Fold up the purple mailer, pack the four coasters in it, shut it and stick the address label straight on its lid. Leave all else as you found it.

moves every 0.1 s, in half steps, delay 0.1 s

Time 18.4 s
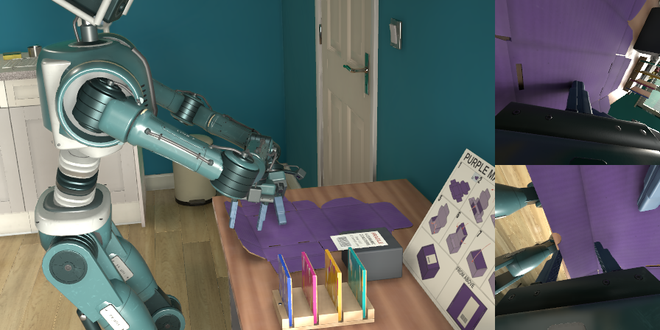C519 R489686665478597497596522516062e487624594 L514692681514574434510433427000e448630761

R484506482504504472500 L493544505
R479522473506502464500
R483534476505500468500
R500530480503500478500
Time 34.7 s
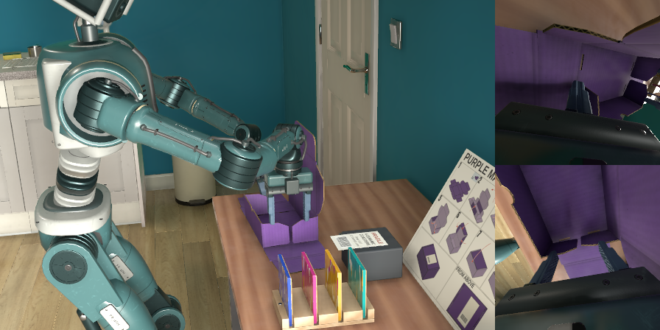C519 R517677651498600500598502517076e489615583 L506689707525583450507447415000e437620776

L530500597488504471500
L538502588490504473500
L552502571493504476500
L565504549497506479500
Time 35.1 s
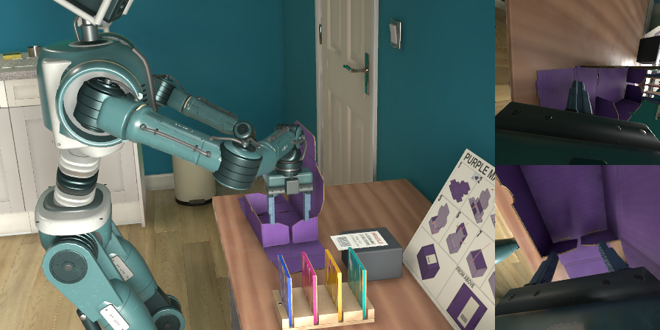C519 R517677651498600500598502517076e489615583 L513689727540571442494440421000e426619782

L576504517499504487500
L574504488
L551502456500500500500
L516502438e523500489
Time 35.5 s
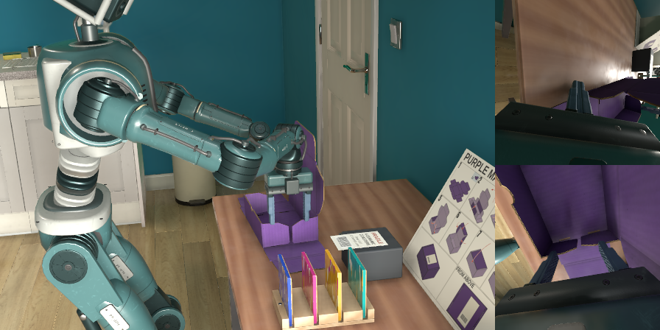C519 R517677651498600500598502517076e489615583 L526689730544567440487439422000e433625776

L466502441e486488515
L430502454e460482532
L424504454e461484528
L444504448e478488516
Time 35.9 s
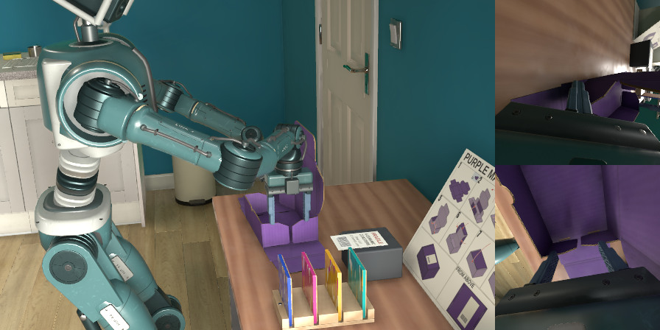C519 R517677651498600500598502517076e489616583 L518689717544567441487439421000e432623777

L467502437
L487502431
L509502432
L524504440
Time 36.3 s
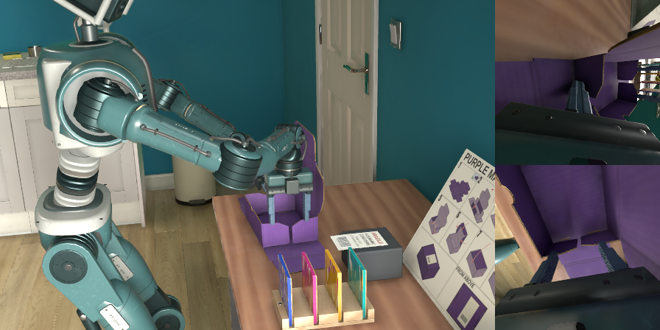C519 R517677651498600500598502517076e489615583 L512689704544567441487439422000e431622778

L533504452
L538502468
L535502481
L527502490
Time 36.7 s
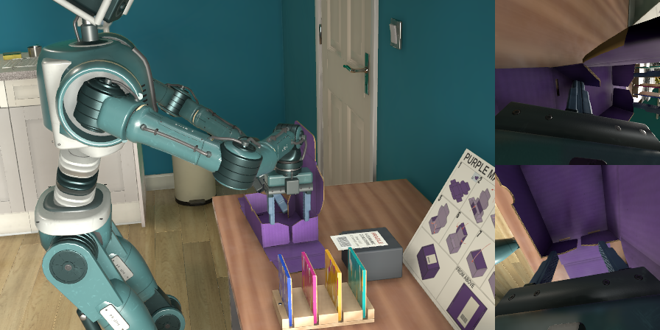C519 R517677651498600500598502517076e489615583 L518689695544567441487439422000e438626772

hold
L501502504
L475504519502498509500
L453504537504496517500
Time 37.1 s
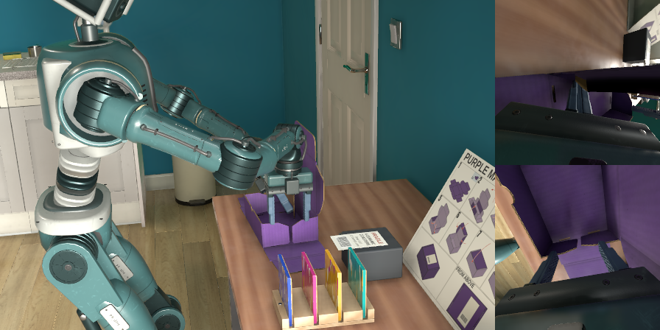C519 R517677651498600500598502517076e489615583 L519689695544568441487439422000e440626771

L452504559509494523500e475464537
L463504574515494526500
L476502570515494524500
L481504557514496520500
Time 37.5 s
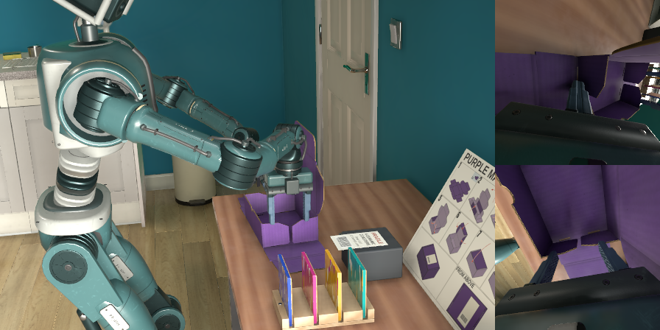C519 R517677651498600500598502517076e489615583 L510689708534579449501445416000e435620777

L485504548514496518500
L486504546515496516500
L485504548515496516500
L487504550515498514500
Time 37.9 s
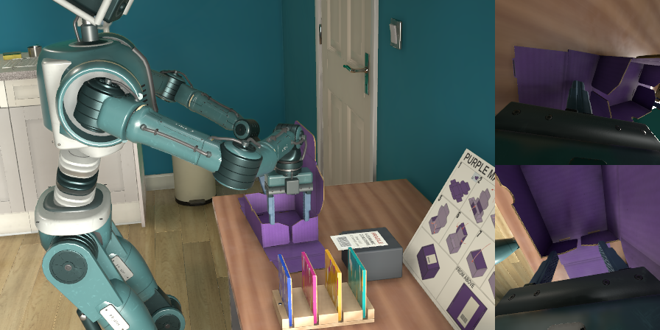C519 R517677651498600500598502517076e489615583 L506689718526587458509455411000e433616780

L487504548515498514500
L485504548515498514500
L487504548515498514500
L488504546517498514500
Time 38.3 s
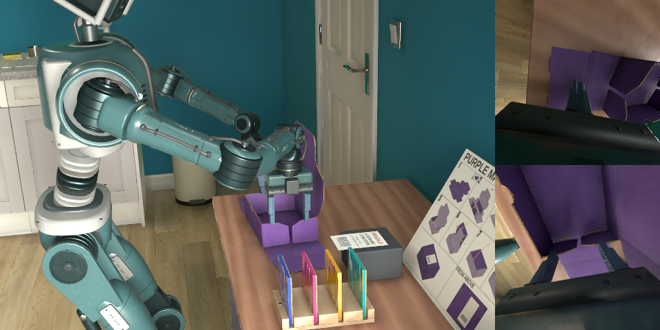C519 R517677651498600500598502517076e489615583 L503689729518593469514466407000e432613782

L486504544517498514500
L488504544517498514500
L486508552523498517500
L484514554528500521500e522490493
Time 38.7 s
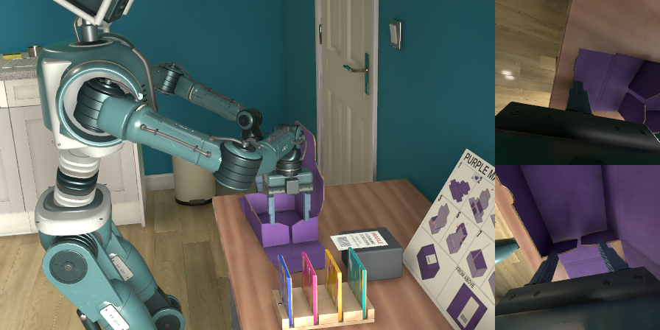C519 R517677651498600500598502517076e489615583 L500690738509598482519480404000e433611783

L491518533527500516500
L500518508521500509500
L502518498512500503500
L502516498
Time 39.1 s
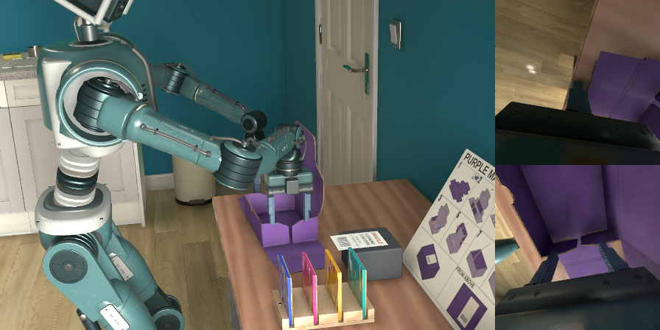C519 R517677651498600500598502518076e489615583 L498693744500600499520499402000e437610780

hold
hold
R504502501500500500500 L502510500500500502500
hold
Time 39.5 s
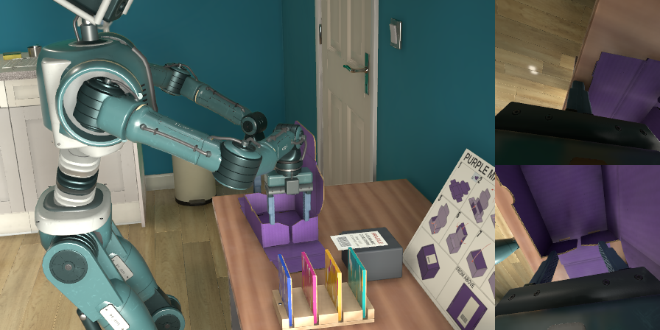C519 R517677651498600500598502518077e489615583 L498693744500600500520500402000e438611780

hold
hold
R502502500500500500500
hold
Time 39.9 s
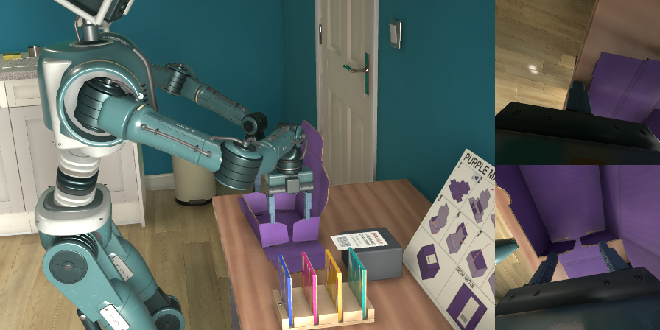C519 R517676651499600500598501518078e489615582 L498693744500600500520500402000e438611780

hold
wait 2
R502502500
hold
hold
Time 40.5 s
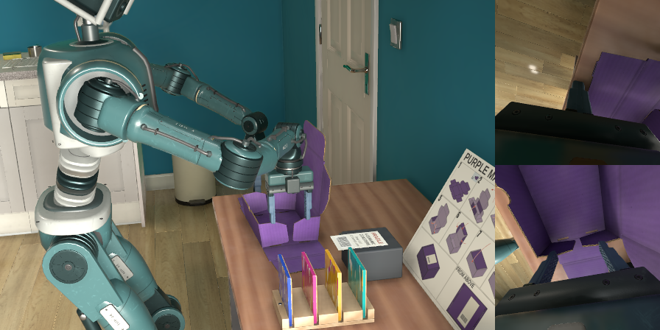C519 R518676651499600500598501518078e489615582 L498693744500600500520500402000e438611780

R500502500
R500502500500500500503
R496516501500500502500 L503508497
R490536500499500506500 L502506492
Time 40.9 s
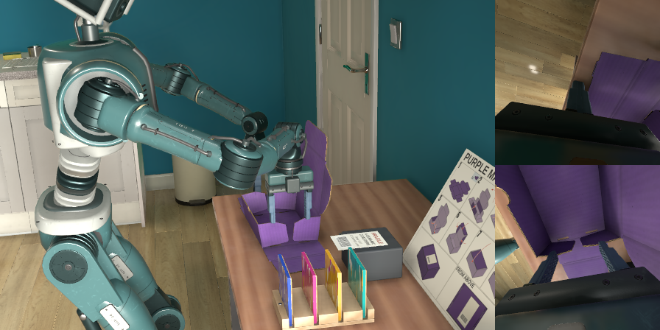C519 R518676651500600501598500518080e489615582 L498693744500600500520500402000e438611780

R488542499 L504504484
L504504480
L506504481
L506504481
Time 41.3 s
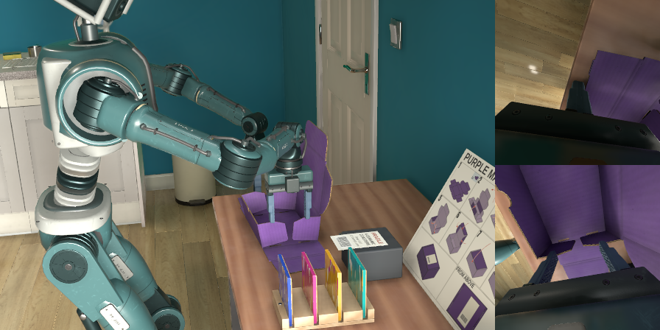C519 R517676652499600501598501517079e489615583 L498693742500600500520500402000e439611779

L505504485
hold
hold
R493540494497500503496 L504498493
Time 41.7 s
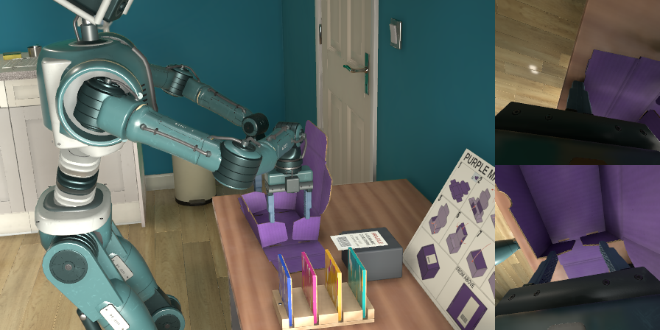C519 R517676652499600501598501517079e489615583 L498693741500600501520501402000e440611779

R494540492497500503490 L504492493
L504484493498502500500
R494536492 L504476493
L504474491
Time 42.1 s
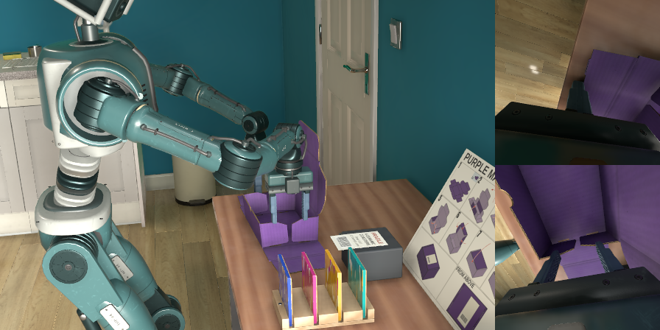C519 R517677652499600501598501517067e489616583 L498691741500600501520501402000e440611779

L504472491
L505470489
L505468485
R494536492 L507468479
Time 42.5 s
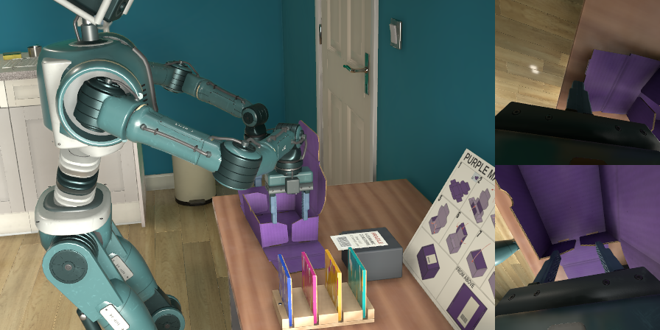C519 R517677652499600501598501517067e489616583 L499685740500600501520501402000e439609780

L508470475
L509474469
L510480465496500499500
L511490459488500497500
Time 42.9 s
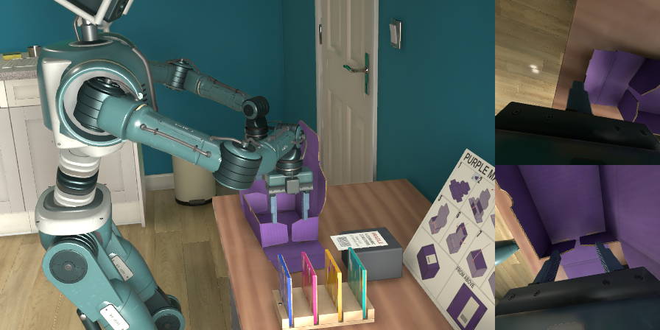C519 R517677652499600501598501517067e489616583 L499679736500600501520501402000e441607780

L511502459480500498500
L511512459474500496500
L510516463475500494500
L509518467479500495500
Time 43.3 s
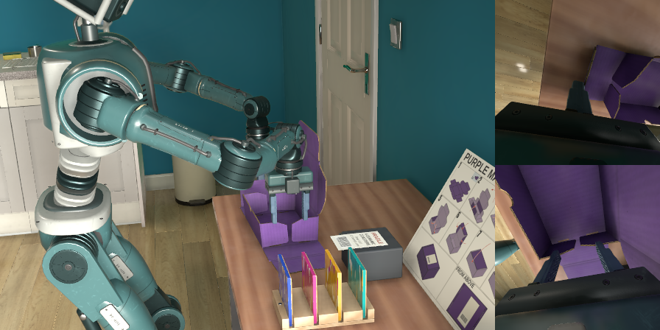C519 R517677652499600501598501517067e489616583 L501679728502599487520487403000e441609779

L508522473484500496500e501510496
L506534483e503510495
L503544495
L502552498
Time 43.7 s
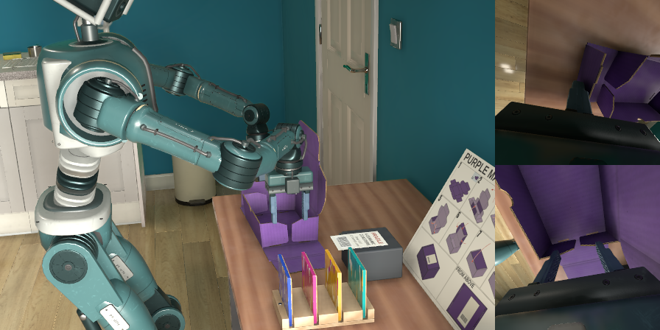C519 R517677652499600501598501517067e489616583 L502684723505598479519478404000e441611778

L500552498
L501534494
L502514490
L505496489
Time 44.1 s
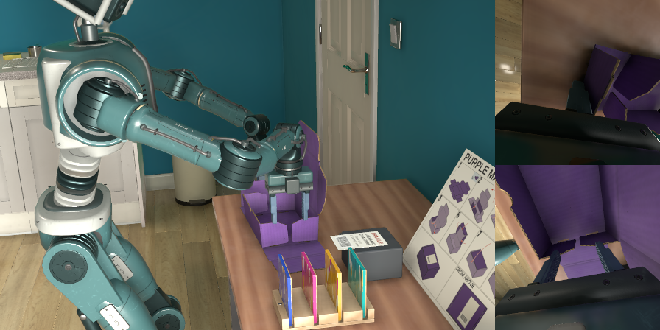C519 R517677652499600501598501517067e489616583 L502691724505598479520478404000e441614777

L505486489
L505476487
L505472485
L507468479
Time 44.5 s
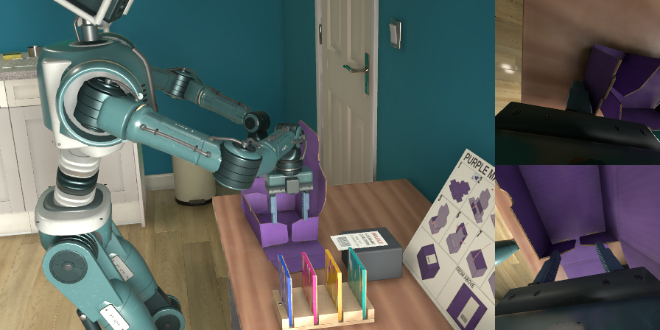C519 R517677652499600501598501517067e489616583 L502688723504598479520479404000e441613777

L508466473
L509464467496502499500
L511466461
L512472456
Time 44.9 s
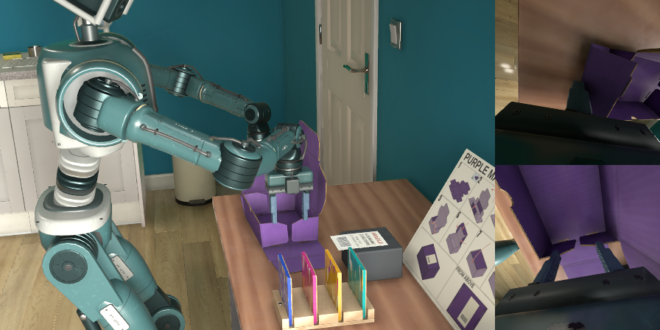C519 R517677652499600501598501517067e489616583 L503680719504598479519478404000e443611777

L512478454
L512486456e527496481
L511492459
L509488469502500502500
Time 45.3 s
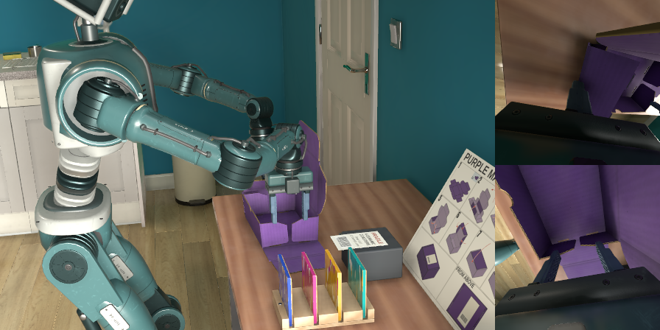C519 R517677652499600501598501517067e489616583 L505675710505597478519477404000e447611774

L506484481503500503510
L505482485508500502500
L507484485512500501522
L505492485514500503500
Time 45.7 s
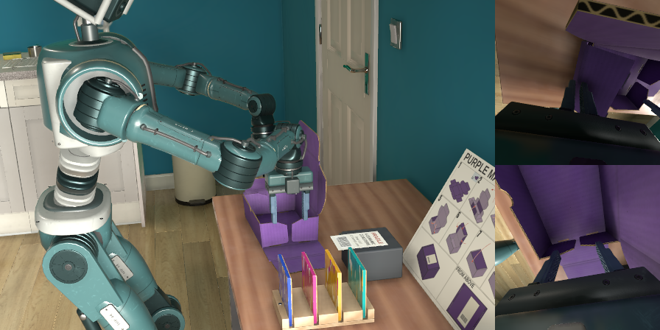C519 R517677652499600501598501517067e489616583 L505672706504598482519482404014e451610771

L507498487514500503521
L507504487514500503500
L505504487512500503523
L505504487512500503500
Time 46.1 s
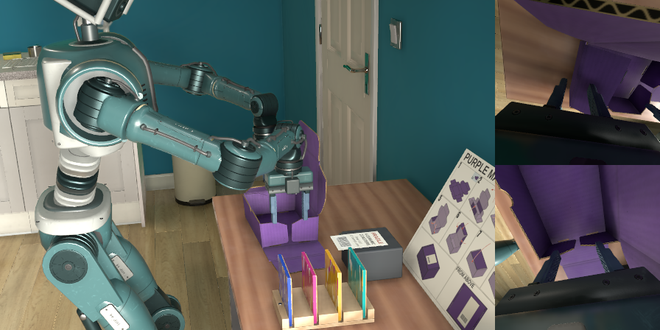C519 R517677652499600501598501517067e489616583 L506671703502600492520492402043e457609766

L505504489512500503520
L504508491509500504500
L503514495505500503506
L503520497
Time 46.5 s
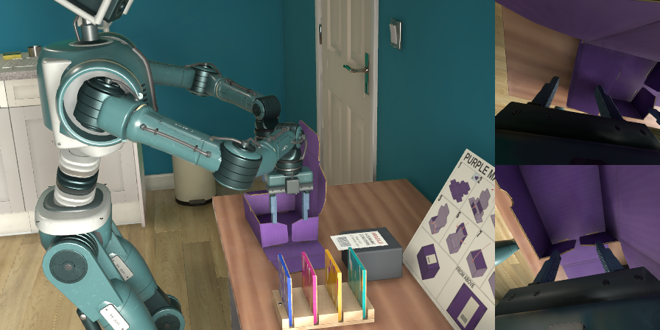C519 R517677652499600501598501517067e489615583 L506672701500600499520499402070e461608761

L502528500
L502532500
L502532500502500500496
L502532500
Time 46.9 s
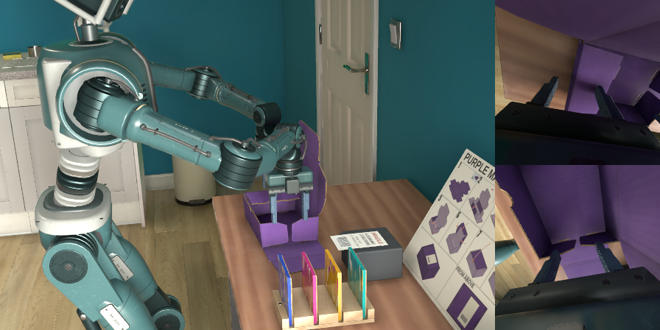C519 R517677652499600501598501517067e489616583 L506677701500600500520500402070e461611760

L502534502500500500488
L502534502
L502532502500500502492e501506496
L503534497
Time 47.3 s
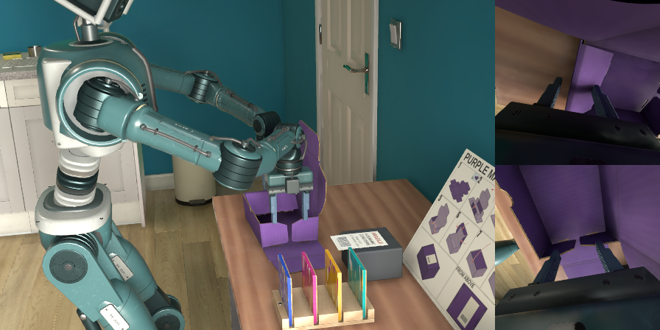C519 R517677652499600501598501517067e489616583 L506683701501600500520499402053e460613759

L503536495502500500490
L503534497
L502528500500500500487
L501518504
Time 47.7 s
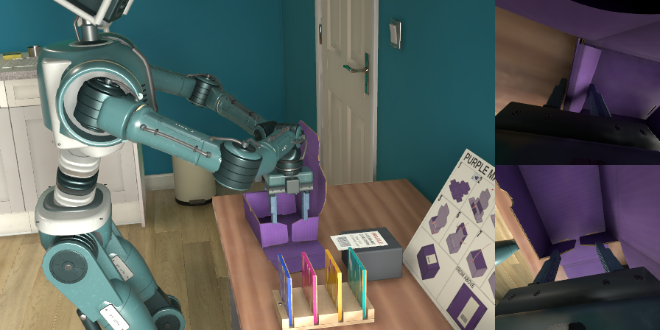C519 R517677652499600501598501517067e489616583 L507689700500600500520500402036e461616757

L501506506500500502482
L500502508
L500502508502500502490
L501504506504500501490
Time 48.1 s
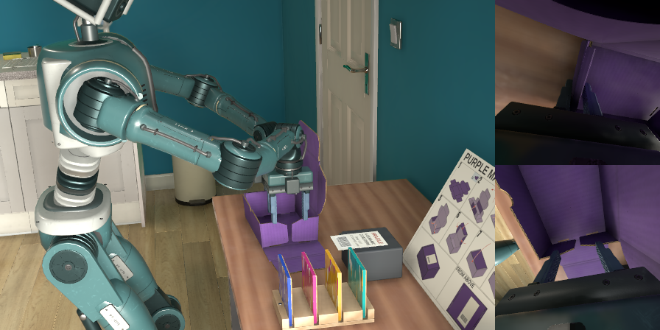C519 R517677652499600501598501517067e489616583 L506689702500600498520498402018e460616758

L501506506504500501491
L499514506502500500491
L500524502502500502493
L498534500
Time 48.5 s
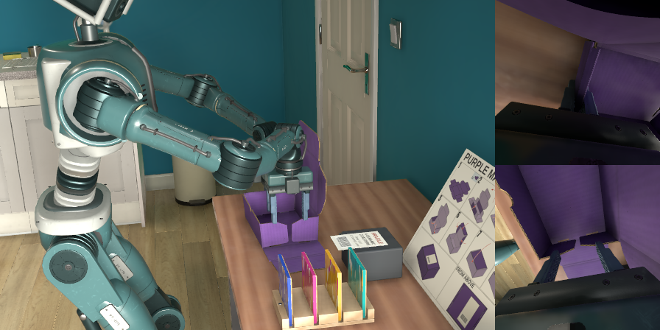C519 R517677652499600501598501517067e489616583 L506690703501600499520499402011e459616759

L498538498
L498538498
hold
L497536497500500502504
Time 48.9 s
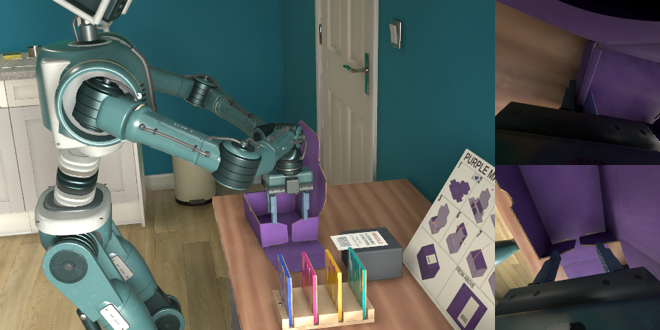C519 R517677652499600501598501517067e489616583 L506691703501600501520500402009e459617758

hold
hold
hold
hold
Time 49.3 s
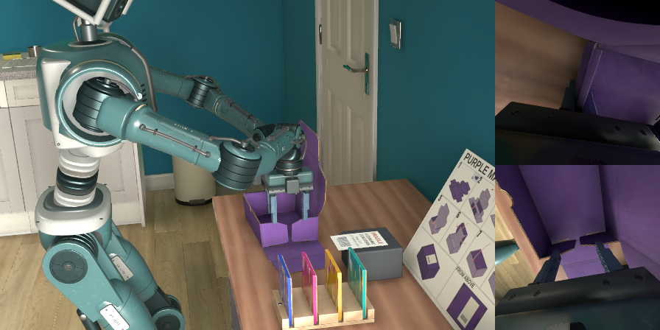C519 R517677652499600501598501517067e489616583 L506691703501600501520501402009e459617758

L498504498497502503513
L500476498
L509432498
L506414501e506456518
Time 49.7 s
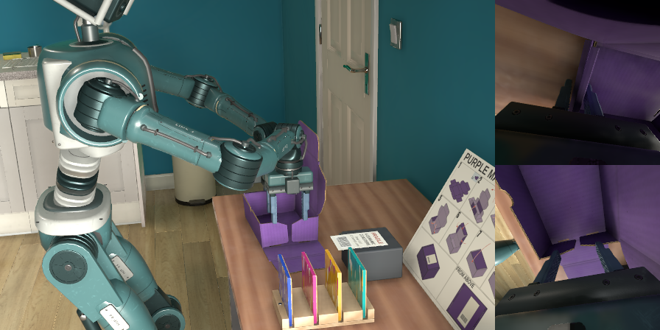C519 R517677652499600501598501517067e489616583 L506688703500600500519500402022e459616759

L503418503e507456516
L501434504
L500464510
L498492516
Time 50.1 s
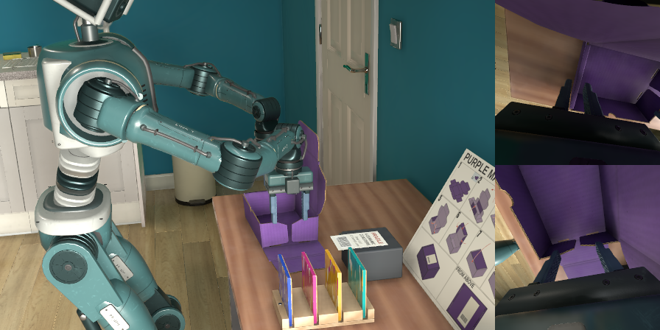C519 R517677652499600501598501517067e489616583 L506672703500600500519500402022e460608762

L501516515
L503528507
L502528500
L500524498
